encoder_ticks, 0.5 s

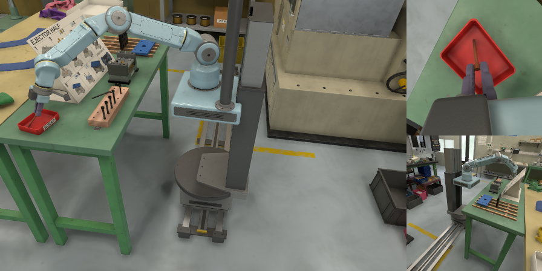R joints -20 64 31 61 -44 42 -8, 671 433 878, 29 33 -90, 76 -65 1, 11. Torso joints 514. Base. Camera -99 1322 1597, 9 -77 -63, -99 -15 4
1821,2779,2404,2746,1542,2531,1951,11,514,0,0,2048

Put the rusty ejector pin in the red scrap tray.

1826,2788,2389,2789,1543,2477,1984,0,515,0,0,2048
